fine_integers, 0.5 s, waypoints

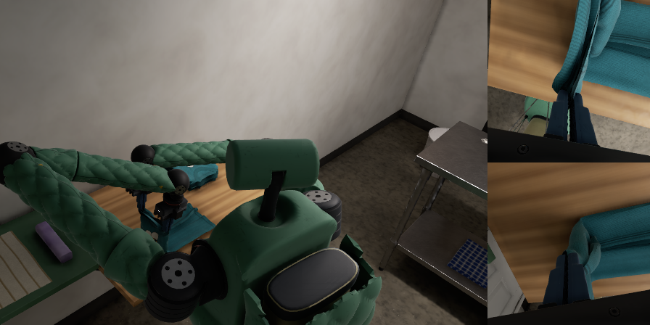R 657 33 977, -9 9 -99, 17 -98 -10, 2. L 511 7 977, 4 11 -99, 17 -98 -10, 5. Camera -486 617 2153, 59 -55 -59, -60 -79 13
65675,3291,97715,-30313,-2624,1180,200,51132,709,97711,-30210,-2591,-814,479

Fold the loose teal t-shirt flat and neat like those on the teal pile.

66711,-2535,99433,-29227,-2592,1328,95,52049,-5113,99403,-29140,-2460,-713,676
